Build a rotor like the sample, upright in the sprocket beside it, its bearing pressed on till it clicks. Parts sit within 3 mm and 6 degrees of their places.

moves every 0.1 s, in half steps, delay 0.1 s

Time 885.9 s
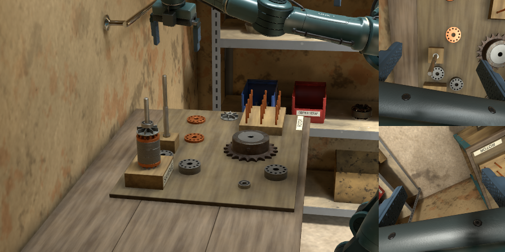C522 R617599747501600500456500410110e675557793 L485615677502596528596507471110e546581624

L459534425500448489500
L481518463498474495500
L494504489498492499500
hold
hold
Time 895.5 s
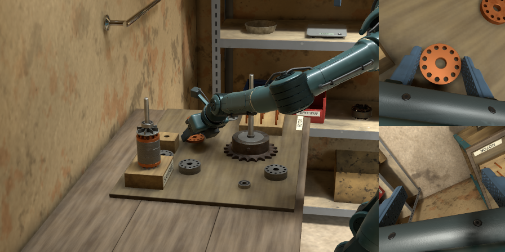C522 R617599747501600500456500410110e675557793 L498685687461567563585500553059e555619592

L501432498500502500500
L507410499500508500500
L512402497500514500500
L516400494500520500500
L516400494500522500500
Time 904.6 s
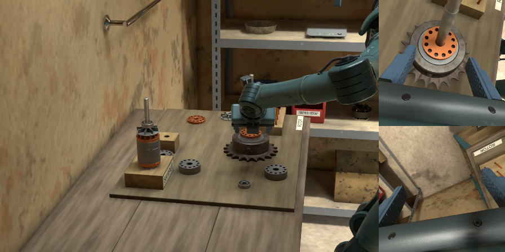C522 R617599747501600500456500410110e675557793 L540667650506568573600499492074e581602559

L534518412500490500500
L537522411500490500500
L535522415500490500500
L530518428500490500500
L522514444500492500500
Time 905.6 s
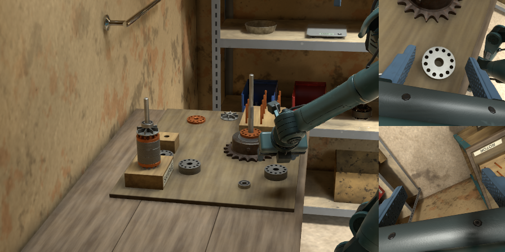C522 R617599747501600500456500410110e675557793 L551673621497568574600500504074e604589549

L500522509
L499546517
L499552513
L500546504
L500526500
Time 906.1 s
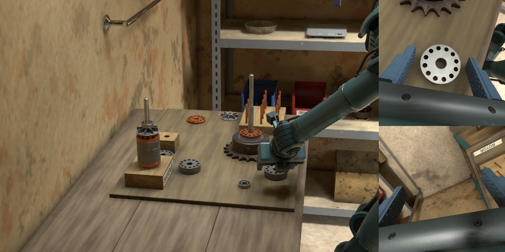C522 R617599747501600500456500410110e675557793 L551682623497568573600500504074e599593551

L500508500
hold
hold
L500500500500500500460
L500500500500500500460
L500500500500500500460
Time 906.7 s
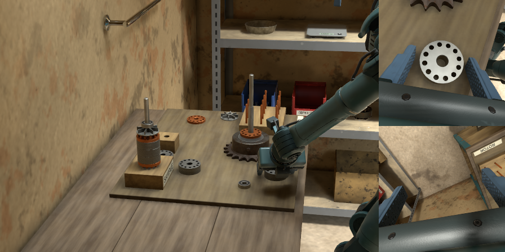C522 R617599747501600500456500410110e675557793 L551684623497568573600500504070e597594551

L500500500500500500460
L500500500500500500490
L500500500500500500490
L500482500500500500490
L499450502
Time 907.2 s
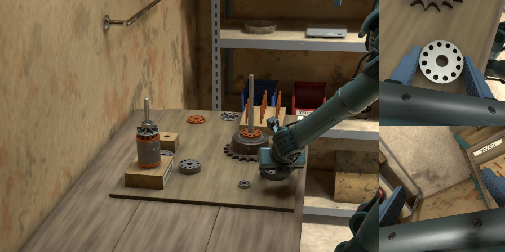C522 R617599747501600500456500410110e675557793 L551684623497568573600500504060e597594551

L498420510e536478492
L494404519500502500500e539476491
L491400526e531482494
L488402532
L489402535502502501500
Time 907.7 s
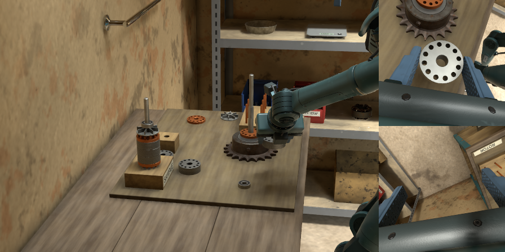C522 R617599747501600500456500410110e675557793 L550661628498568573600500503060e605588549

L489402535
L488404536
L488406538500502500500
L484410546
L481418557503502499500
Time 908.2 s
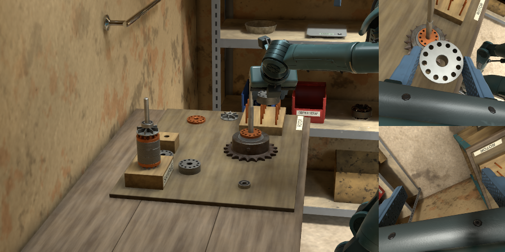C522 R617599747501600500456500410110e675557793 L546634638499569573600500501060e605587549

L475438572
L471462586502502501500
L472486584
L475502572
L485508548
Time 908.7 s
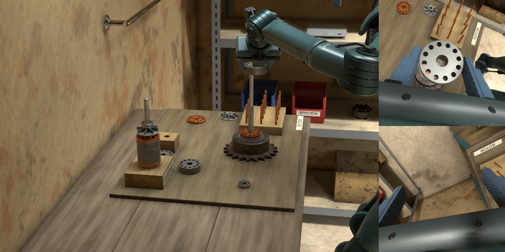C522 R617599747501600500456500410110e675557793 L540623659501568573600500499060e585596556

L494504519
L499500502
hold
L501500498500502500500
hold
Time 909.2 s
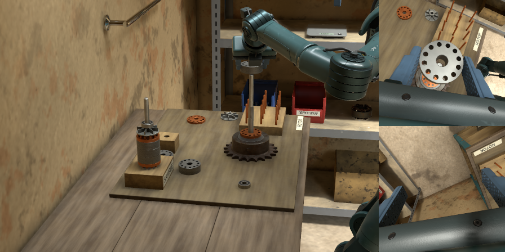C522 R617599747501600500456500410110e675557793 L538624663501568574600500499060e579600560

hold
L502514501
L500532500501500498500
L501554498
L501572498
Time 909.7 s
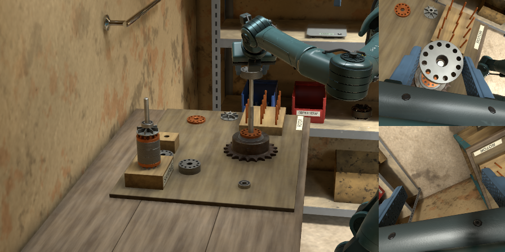C522 R617599747501600500456500410110e675557793 L538629663502568574600499499060e579600560

L501582498
L500584500
L500578500
L503572499
L503576499
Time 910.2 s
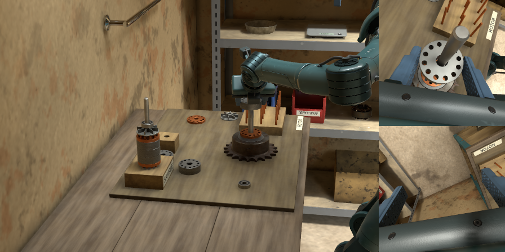C522 R617599747501600500456500410110e675557793 L538652663502567574600499499060e579603560

L500580500
L501564498
L501540498
L501518498
hold
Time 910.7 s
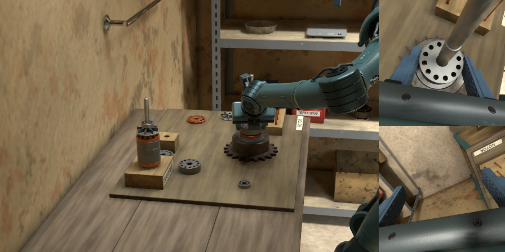C522 R617599747501600500456500410110e675557793 L539669663502567574600499499060e577608562

hold
L502498501500500500515
hold
L500500500
hold
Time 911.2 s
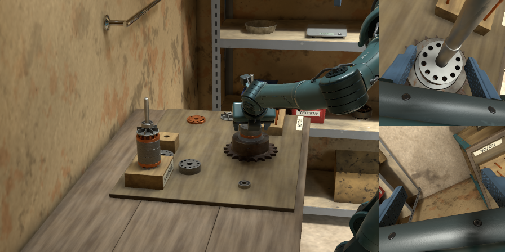C522 R617599747501600500456500410110e675557793 L539669663501567574600499499075e577608562

L500498496
L499478471
L492462448500496500500
L474466445500482500500
L455482454500470500500
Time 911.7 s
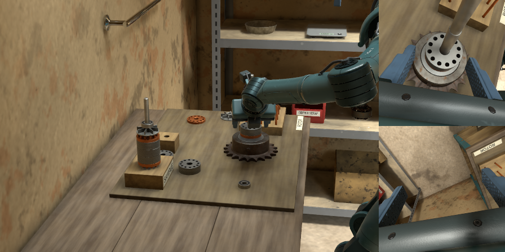C522 R617599747501600500456500410110e675557793 L537663656499567574600499502075e581603559

L443492466500464500500
L440498472500464500500
L442500472500464500500
L444500473500462500500
L444500473500462500500
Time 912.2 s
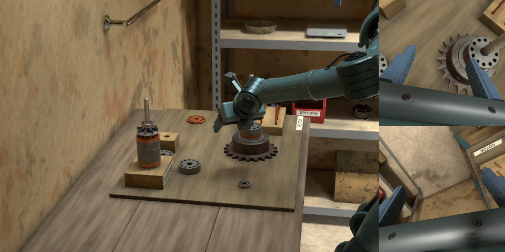C522 R617599747501600500456500410110e675557793 L522662647475567569593499536075e584599557

L444502473499464502500
L447508472499464502500
L450512474500462500500
L452516475500462500500
L454522475500462500500
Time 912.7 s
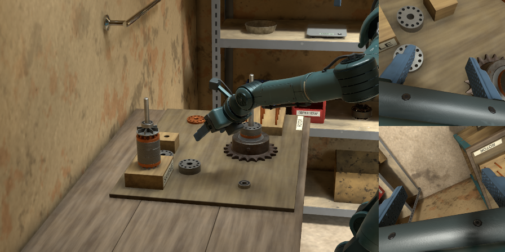C522 R617599747501600500456500410110e675557793 L507664639452568556575499566075e583600557

L458528475500462500500
L460530476500464500500
L467528481500468500500
L474526484500474500500
L486514492500486500500
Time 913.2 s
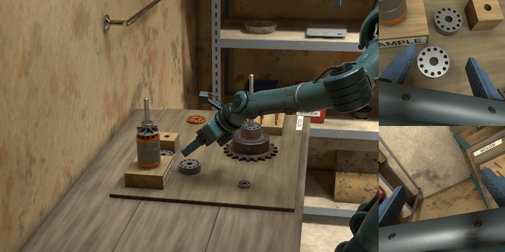C522 R617599747501600500456500410110e675557793 L497672634437568538551499586075e579607560

hold
L501500498
hold
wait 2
L492524503e490510509
L486546507e481524518
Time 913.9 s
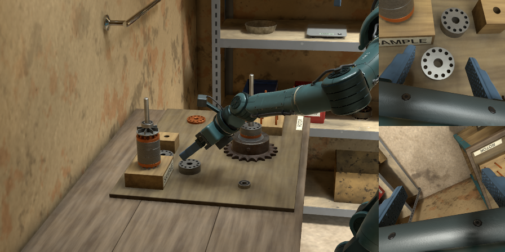C522 R617599747501600500456500410110e675557793 L496673633436568536548498588075e578608561

L490550509e484526517
L499546502
L500526500
L500508500
hold
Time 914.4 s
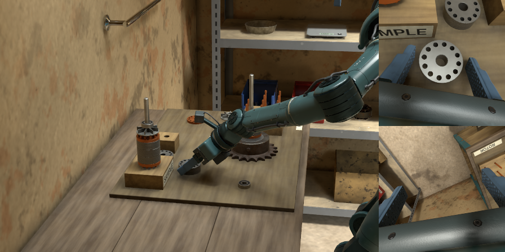C522 R617599747501600500456500410110e675558793 L494684634436568536548498588075e575614565

hold
L500500500500500500460
L500500500500500500460
L500500500500500500460
L500500500500500500460
L502500501500500500490
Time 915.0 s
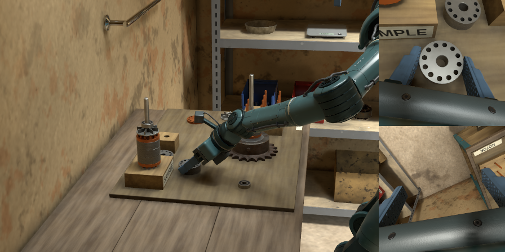C522 R617599747501600500456500410110e675558793 L494684634436568536548499588060e575614565

L502500501500500500490
L502480501500500500490
L504446502500502500500
L508412508499508502500
L523398517500516500500
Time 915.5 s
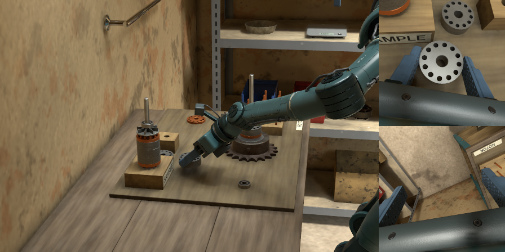C522 R617599747501600500456500410110e675558793 L494677634437568536549499587059e576611563

L532396523500522500500
L536398527502526501500
L537398530502528501500
L540398528500528500500
L542398529500530500500
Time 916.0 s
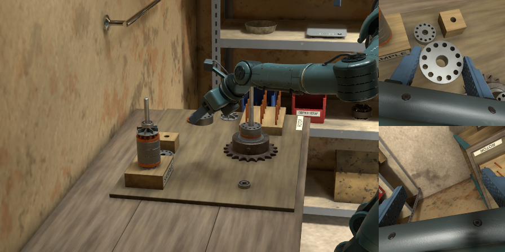C522 R617599747501600500456500410110e675558793 L504649641446568550567499574059e582600558

L545400533501530503500
L553410539502532501500
L566424544500534500500
L578444552500534500500
L590468559502534501500
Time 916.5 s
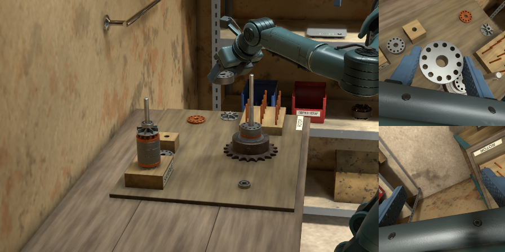C522 R617599747501600500456500410110e675558793 L519625651463568563586500551059e585597556

L586490558502530501500
L571504547500524500500
L547508532501516498500
L520504513
L505500502
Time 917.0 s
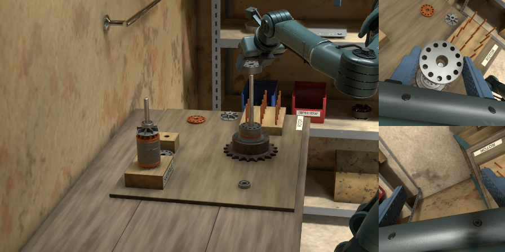C522 R617599747501600500456500410110e675558793 L538624663478568570595499530059e583598557

hold
hold
L500512500
L500530500501502503500
L500550500
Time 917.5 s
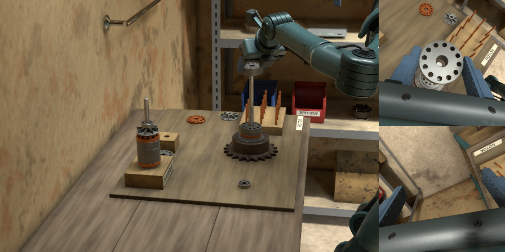C522 R617599747501600500456500410110e675558793 L538626663478568570595499530059e583598557

L498564499
L500576500
L500580500
L501572498
L501562498
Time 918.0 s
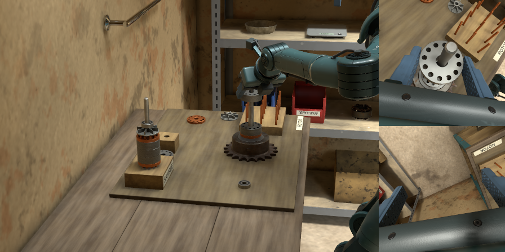C522 R617599747501600500456500410110e675558793 L538646663478567571595500530059e584599557

L502564501
L500568500
L500554500
L501532498
L500514500
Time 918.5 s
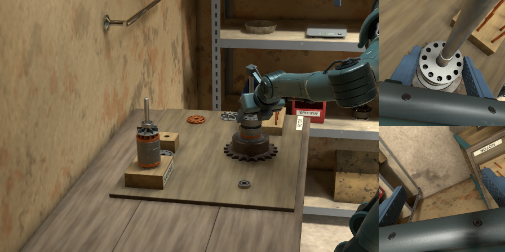C522 R617599747501600500456500410110e675558793 L538663663478567571595500530059e581603559

hold
hold
hold
L500500500500500500515
hold
hold
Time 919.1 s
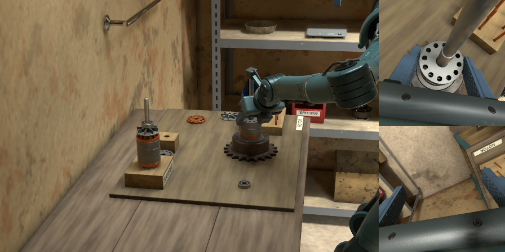C522 R617599747501600500456500410110e675558793 L538664663478567571595500530065e581604559

hold
L505488485498498499500
L511468459
L504458447500490500500
L480462452498476499500
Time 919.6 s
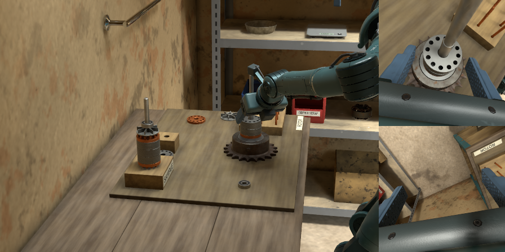C522 R617599747501600500456500410110e675558793 L539659657477568570595500532074e584599557

L462470462496466498500
L458480471496464498500
L456482472498464499500
L456482472499464497500
L456484472497464497500
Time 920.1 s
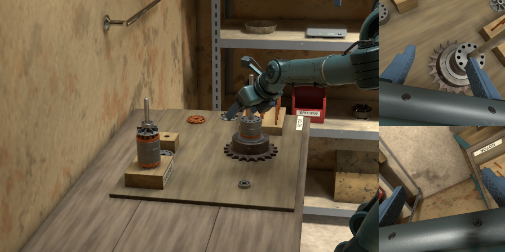C522 R617599747501600500456500410110e675558793 L529652648458570558580499560074e590593554

L457484474496462498500
L458484475496462498500
L460486476499464497500
L460490478499464497500
L459492480499464497500
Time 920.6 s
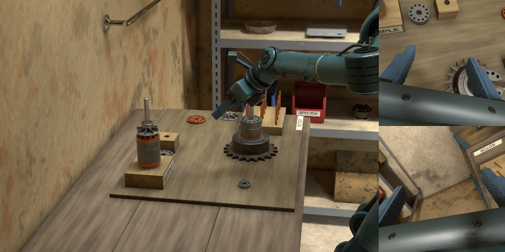C522 R617599747501600500456500410110e675558793 L517648641443573538555499584074e587596555

L461496485499464497500
L464498488497464497500
L465502489498464495500e460528526
L465506491499464497500e461524529
L465508495499464497500e460526532
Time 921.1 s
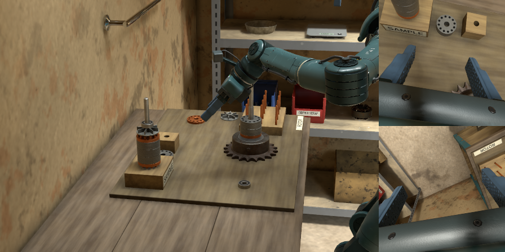C522 R617599747501600500456500410110e675557793 L506648637436576516523499597074e578603561

L466512498500464496500
L467514501500464496500
L469516502499464497500
L470518504499464497500
L470522509501464498500
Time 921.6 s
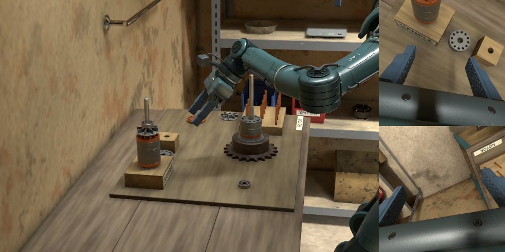C522 R617599747501600500456500410110e675557793 L497652637438578493488499599074e567611572

L471526511501464498500
L473528512502464496500
L472528514502464496500
L471528516501464498500
L472530518501464498500
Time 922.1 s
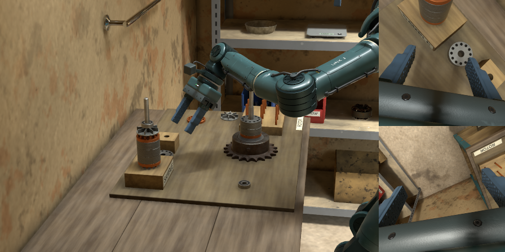C522 R617599747501600500456500410110e675557793 L489659640446580473454499589074e557619588

L475530517502464496500
L475530517502466496500e477502566
L475530517503466499500e477494566
L472530518503464499500e479488572
L472530518503464499500e481486577
